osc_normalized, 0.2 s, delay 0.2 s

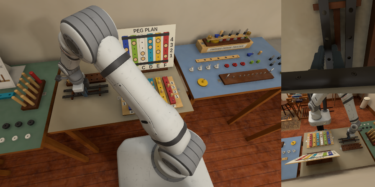R 483 383 11, 1 1 -100, 100 0 1, 15. Base. Camera -7 138 675, 55 -9 -83, -16 -99 0

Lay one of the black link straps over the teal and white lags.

[0.005, -0.085, 0.153, 0.000, 0.000, 0.000, 0.86, 0.000, 0.000, 0.000]
